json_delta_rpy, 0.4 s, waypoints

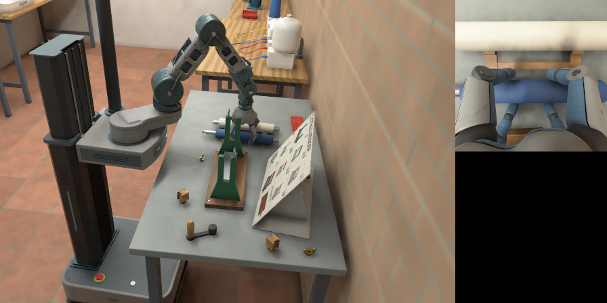R 471 303 795, 0 17 -99, 71 -69 -12, 86, tips 0 -53 157, 53 0 157, 0 53 157, -53 0 157. Base. Camera 571 -1192 1693, -9 83 -55, 99 15 5

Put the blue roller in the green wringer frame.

{"arm": {"position": {"x": -0.1, "y": 0.2, "z": -2.5}, "rotation": {"roll": 0.0, "pitch": -0.1, "yaw": 0.0}, "grip": 0.49, "thumb": {"thumb_x": 0.0, "thumb_y": 5.0, "thumb_z": 0.0}, "index": {"index_x": -5.0, "index_y": 0.0, "index_z": 0.0}, "middle": {"middle_x": 0.0, "middle_y": -5.0, "middle_z": 0.0}, "ring": {"ring_x": 5.0, "ring_y": 0.0, "ring_z": 0.0}}}
